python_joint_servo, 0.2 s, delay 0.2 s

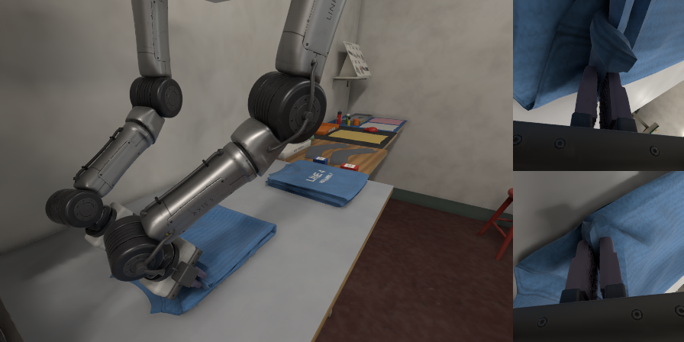R joints -3 3 -16 65 11 -97 -77, 205 -178 841, -60 0 -80, -80 1 60, 7. L joints 2 -10 -22 53 6 -93 113, 205 32 842, -60 0 -80, -80 1 60, 8. Torso joints 682. Base. Camera 461 371 1232, -76 -54 -37, -58 81 0
right.servo_j([-0.056, 0.049, -0.273, 1.129, 0.188, -1.694, -1.340])
right.gripper.move(0.007)
left.servo_j([0.030, -0.174, -0.382, 0.924, 0.105, -1.617, 1.974])
left.gripper.move(0.008)
torso.move(0.682)
base.move(0.000, 0.000, 0.000)

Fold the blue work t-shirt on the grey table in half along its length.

right.servo_j([-0.004, 0.039, -0.271, 1.041, 0.194, -1.675, -1.353])
left.servo_j([0.091, -0.174, -0.401, 0.823, 0.145, -1.585, 1.978])
left.gripper.move(0.007)
